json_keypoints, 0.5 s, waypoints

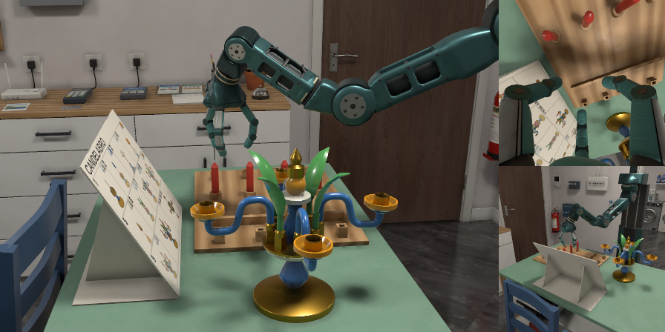R 635 -182 186, -5 3 -100, -65 76 6, 71, tips 0 -44 152, 38 22 152, -38 22 152. Base. Camera 675 1095 571, -7 -94 -32, -100 7 -1
{"arm": {"points": [640.9, -186.1, 306.2, 664.4, -216.9, 183.8, 604.7, -147.9, 189.1], "thumb": [0.0, -43.8, 152.0], "index": [38.5, 22.2, 152.0], "middle": [-37.9, 21.9, 152.3]}, "base": [0.0, 0.0, 0.000]}

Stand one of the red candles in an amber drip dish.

{"arm": {"points": [578.0, -286.9, 252.0, 601.3, -327.0, 132.1, 554.5, -247.7, 131.9], "index": [38.4, 22.0, 152.1], "middle": [-37.5, 21.4, 152.3]}}
